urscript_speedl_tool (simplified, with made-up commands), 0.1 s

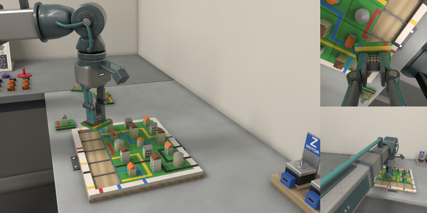R -149 305 678, 0 100 1, -60 1 -80, 16. Base. Camera 404, 1 38 93, 100 -2 0

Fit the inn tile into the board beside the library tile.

speedl(in_tool([0.211, 0.099, -0.001, 0.02, 0.04, 0.85]), a=5)
rq_move(255)
set_base([0.000, 0.000, 0.00])
